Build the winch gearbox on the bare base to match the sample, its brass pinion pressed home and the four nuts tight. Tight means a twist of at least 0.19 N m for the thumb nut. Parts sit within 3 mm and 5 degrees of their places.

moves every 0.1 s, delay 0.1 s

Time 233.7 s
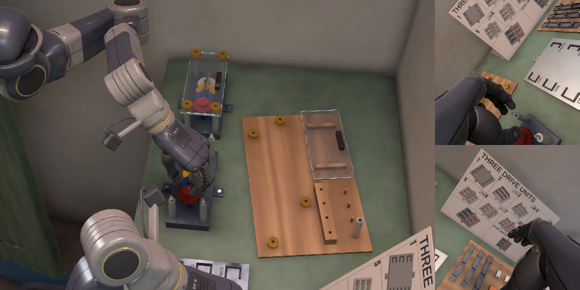C550 R503713349500600500600500491096t515488623i521606624m504606625r487607622l472604602e448721309 L492754438504600500413503550025t515473625i524433626m506433625r490459566l479460559e456728527

L549502496500501500500e514496489
L550502495500501500500e516494487
L550502495500501500500e517495484
L550503496e516497483
L550503496500501500500e517497481
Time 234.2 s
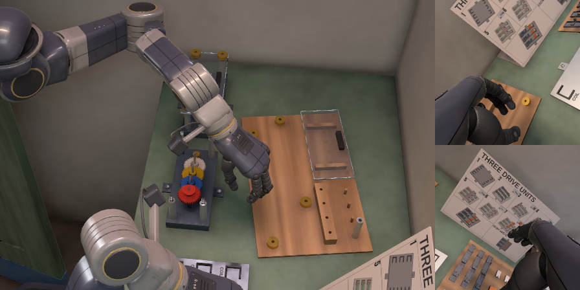C550 R503713349500600500600500491096t515488623i521606624m504606625r487607622l472604602e448721309 L520755435502600500414501552025t515473625i524433626m506433625r490459566l479460559e464726519

L550503496e518496478
L550503495500501499500e518497475
L550502495500501499500e518494473
L550503496
L550502496500501499500
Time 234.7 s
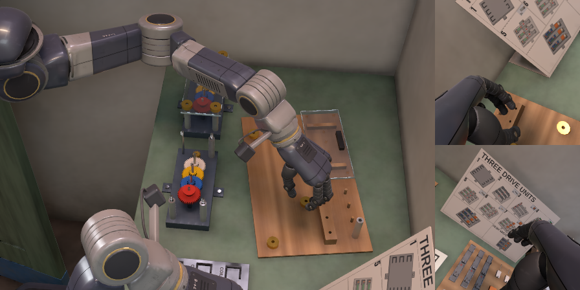C550 R503714349500600500600500491096t515488623i521606624m504606625r487607622l472604602e448721309 L548757432500600500416501554025t515473625i524433626m506433625r490459566l479460559e474723506

L548502496
L545503496501501499500
L539509497
L530516498
L518518500500500499500
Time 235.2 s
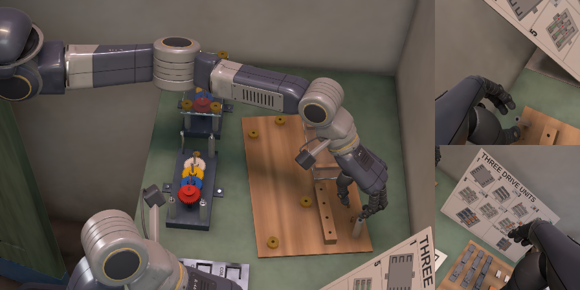C550 R503714349500600500600500491096t515488623i521606624m504606625r487607622l472604602e448721309 L573760430500600500417500555025t515473625i524433626m506433625r490459566l479460559e483718484

L507516501
L500511502
L499505502
hold
hold
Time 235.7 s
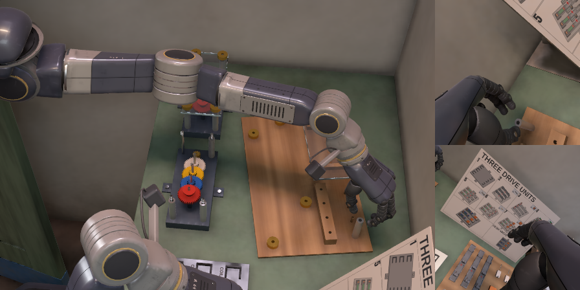C550 R503713349500600500600500491096t515488623i521606624m504606625r487607622l472604602e448721309 L577766430501600500417500555025t515473625i524433626m506433625r490459566l479460559e484720477

hold
hold
hold
L497500502
hold
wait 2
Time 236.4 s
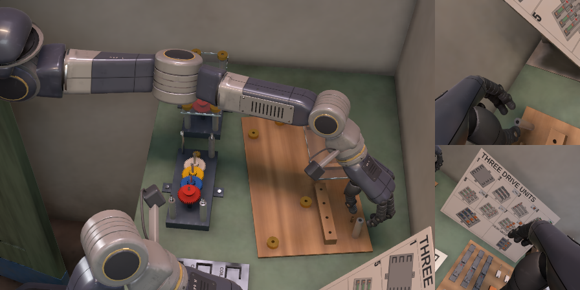C550 R503714349500600500600500491096t515488623i521606624m504606625r487607622l472604602e448721309 L576767430501600500417500555025t515473625i524433626m506433625r490459566l479460559e484720477

L498505500
L498512500500500501500
L498514501
L498510501
L497505501
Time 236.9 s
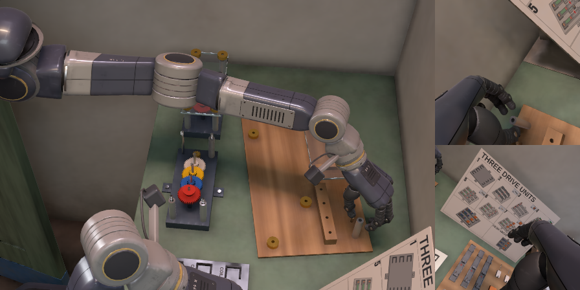C550 R503714349500600500600500491096t515488623i521606624m504606625r487607622l472604602e448721309 L576771430500600500417499555025t515473625i524433626m506433625r490459566l479460559e484722476

hold
hold
Lt500494500i500506500m500504500
Li500507500m500505500
Lt500494500i499507500m500505500
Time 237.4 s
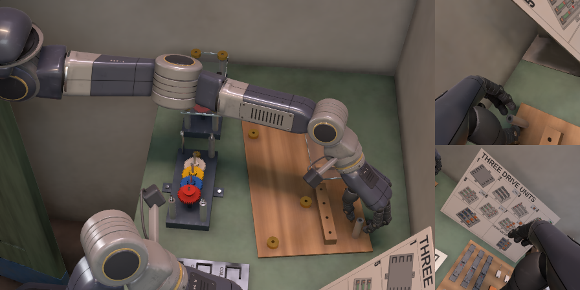C550 R503713349500600500600500491096t515488623i521606624m504606625r487607622l472604602e448721309 L576773430500600500417500555020t515471625i524436626m506435625r490459566l479460559e484723476

Lt500495500i499507500m500505500
Lt500495500i500507500m500505500
Lt500495500i500507499m500505500
Lt500499500m500505500
Lt500494498m500502499r500500499
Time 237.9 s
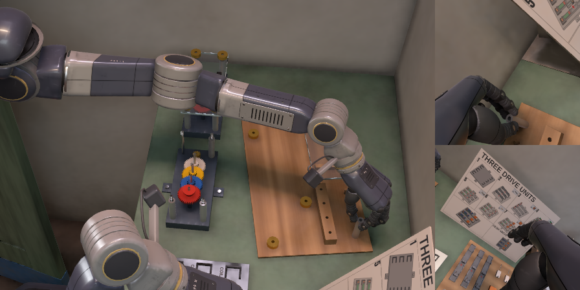C550 R503713349500600500600500491096t515488623i521606624m504606625r487607622l472604602e448721309 L576773430500600500417500555007t515465625i524445626m506442626r490459566l479460559e484723476

Lt501488496i499505498m500503497r500500497l500500498
Lt502482494i498507498m499505497
Lt502484494i498507497m499507496r500500497l500500497
Lt502486495m499509496r500500497
Lr500500497l501499498
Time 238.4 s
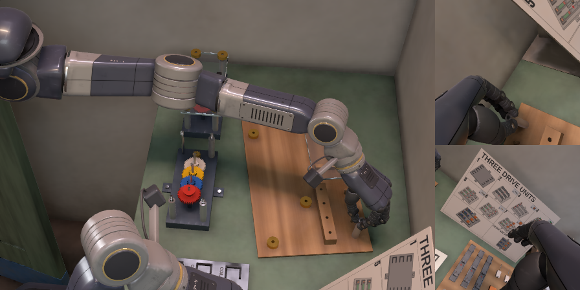C550 R503714349500600500600500491096t515488623i521606624m504606625r487607622l472604602e448721309 L576773430500600500417500555003t515462624i524447625m506441625r490459563l479460556e484723476

Lr500500497l501499498
hold
Lr500500497l500500498
L499492500
L499484500r500499497l500500498
L498474501e502485501
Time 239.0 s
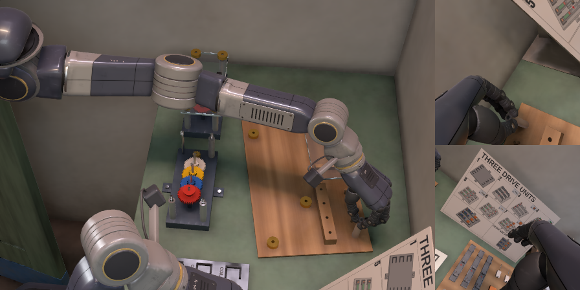C550 R503714349500600500600500491096t515488623i521606624m504606625r487607622l472604602e448721309 L576771430500600500417500555003t515462624i524447625m506441625r490459558l479460553e484722476

L496467502e502482505
L489469506500498500500t501487496m500509496r499499499l500499499
L479477511500496500500
L469485518500495499500
L462490523500494499500
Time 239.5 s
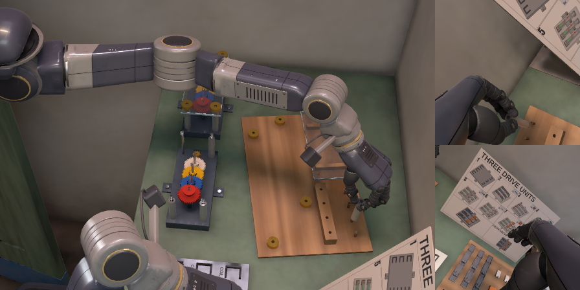C550 R503714349500600500600500491096t515488623i521606624m504606625r487607622l472604602e448721309 L572757432500600501415500553003t515462624i524447625m506441625r490458556l478459551e483717486

L457492525500494500500e481505547
L455491525500493500500e478503544
L454492525500493500500e477503539
L454492525500493500500e475503536
L454491525500493500500e474501533
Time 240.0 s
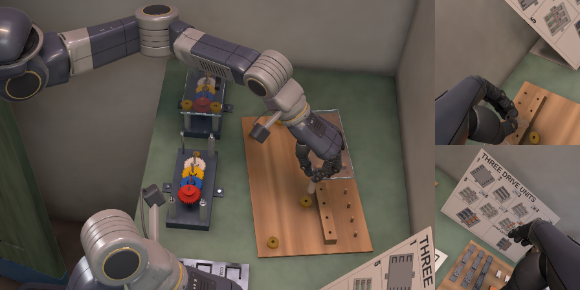C550 R503713349500600500600500491096t515488623i521606624m504606625r487607622l472604602e448721309 L549752445503600501409502542003t515462624i524447625m506441625r490458556l478458551e472720512

L455491526500493501500
L455491526500493500500
L455491525500493500500
L455491525500493500500e470499522
L455491525500493500500e467498522
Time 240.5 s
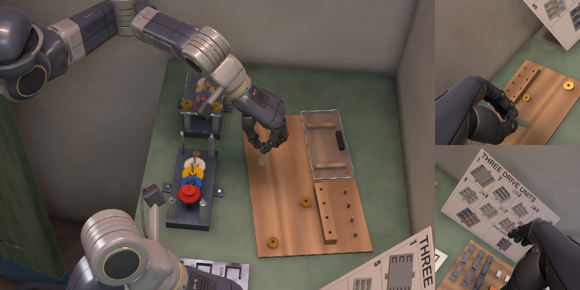C550 R503713349500600500600500491096t515488623i521606624m504606625r487607622l472604602e448721309 L522747461504600501404504527003t515462624i524447625m506441625r490458556l478458551e451721532

L454491526501493500500e466499519
L454491526500493500500t500487495i499505498m500510496r500499499e463501517
L455491525500493500500e462501515
L456491525500493500500e461503512
L461495522500494501500e462504509
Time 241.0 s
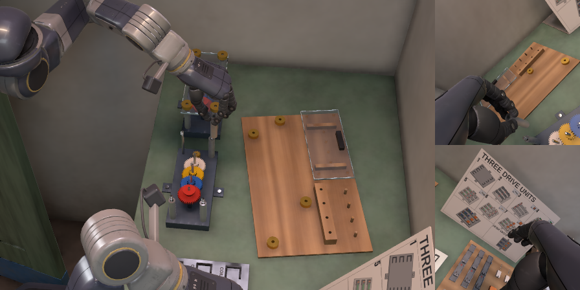C550 R503714349500600500600500491096t515488623i521606624m504606625r487607622l472604602e448721309 L500743474505600502401505515003t515462624i524448625m506442625r490457556l478458551e434722540

L469501517500495501500e466505506
L481507510500497500500e477509501
L491511504t500491497i499503499m500508496
L497509502
L499504501
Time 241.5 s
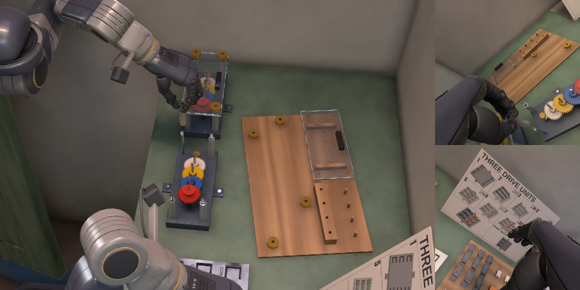C550 R502713349500600500600500491096t515488623i521606624m504606625r487607622l472604602e448721309 L486745481506600502400505507003t515462624i524448625m506442625r490457556l478458551e417727543

L499501500
hold
hold
hold
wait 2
L500499499
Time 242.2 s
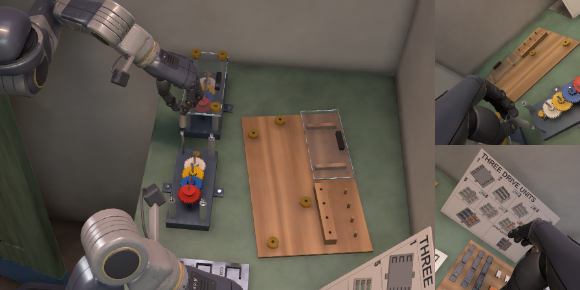C550 R503713349500600500600500491096t515488623i521606624m504606625r487607622l472604602e448721309 L486746481505600503400505507003t514463624i524447625m506442625r490457556l478458551e417728543

hold
hold
L499500500
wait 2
L498501500
L498504499501500501500t501490497
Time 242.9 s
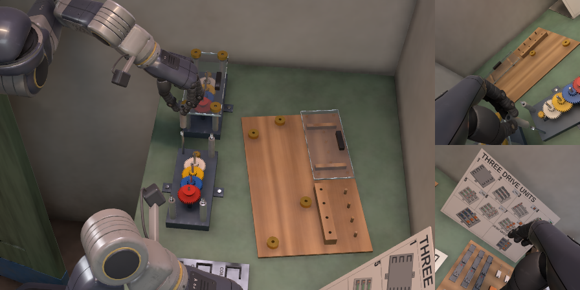C550 R503713349500600500600500491096t515488623i521606624m504606625r487607622l472604602e448721309 L486746481505600503400505507003t514463624i524447625m506442625r490457556l478458551e417728543

L498506499
L498506499
L498505499
L498504500
L499504500
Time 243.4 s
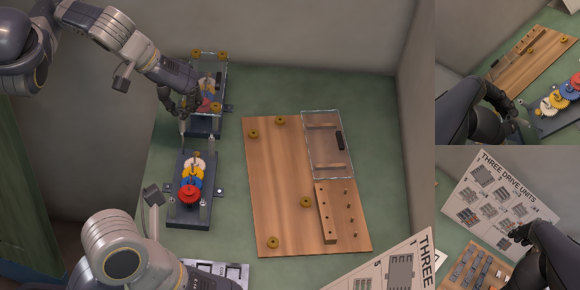C550 R503713349500600500600500491096t515488623i521606624m504606625r487607622l472604602e448721309 L485750481504600503400504507003t515463624i524447625m506442625r490457556l478458551e416730542

L499504500
hold
hold
L499507499
L499515499
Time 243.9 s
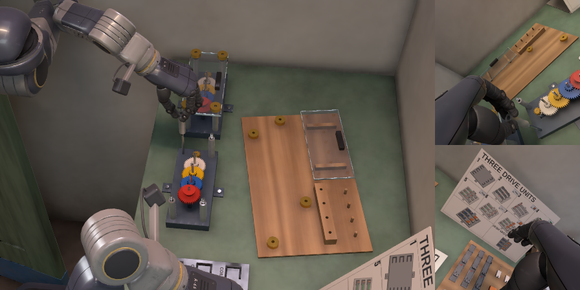C550 R503713349500600500600500491096t515488623i521606624m504606625r487607622l472604602e448721309 L485752481504600503400504507003t515463624i524447625m506442625r490457556l478458551e415732542

L499522500e489512496
L499525501e487513495
L498526500t502489496e487515494
L498525500t502487496i498504499m500509496e487515493
L499519500t502486495e490511494
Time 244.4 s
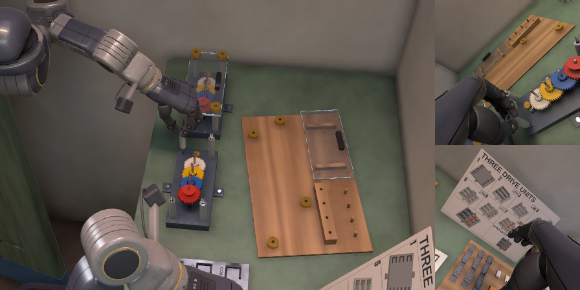C550 R503713349500600500600500491096t515488623i521606624m504606625r487607622l472604602e449721309 L485765481504600503400504508003t515463624i524447625m506442625r490457556l478458551e410738540

L499512500t501489497m499507497
Lt500496499i500502499m499503499
L499501500t499501500i501500499m500499500
Lt499502500i501498500m500498500
Lt499503500i500496500m500496500
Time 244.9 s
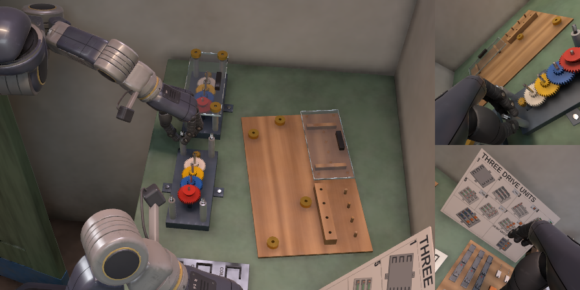C550 R503713349500600500600500491096t515488623i521606624m504606625r487607622l472604602e448721309 L485769481504600503400504507006t516464625i525446625m506441626r490457556l478458551e406741538

Lt500504500i500495500m500496500
Lt500506500i500490500m500494500r500502504l500500503
Li500492500m500497500r500501503l500501503
Li499495500r500502507l501502506
Lr500501504
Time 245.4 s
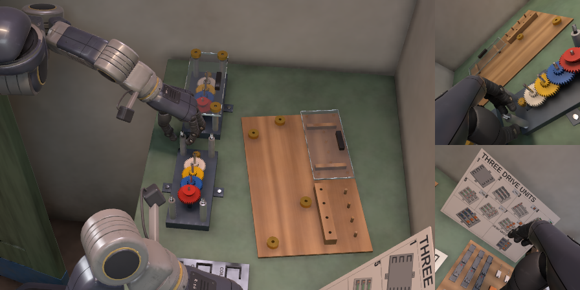C550 R503713349500600500600500491096t515488623i521606624m504606625r487607622l472604602e448721309 L485769481504600503400504507020t515471625i524436625m506435625r490459559l478459554e406741538

Ll500500503
Lr500500502l500500502
Lr500500502
Lr500500502l501501502
Lr500500502
L499498500t500502500i500498500m500499500r500500502
L499491500
